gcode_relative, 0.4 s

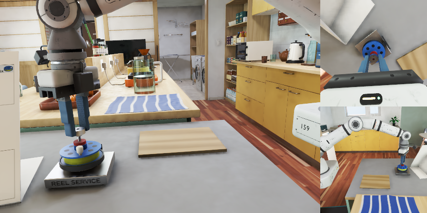R 768 1 106, 0 0 -100, -63 -77 0, 27. Base. Camera 685 478 255, -19 -95 -24, -98 20 -5

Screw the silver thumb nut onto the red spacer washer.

G91 G1 X0.2 Y-0.2 Z-6.5 A0.0 B0.0 C0.0 S0.0
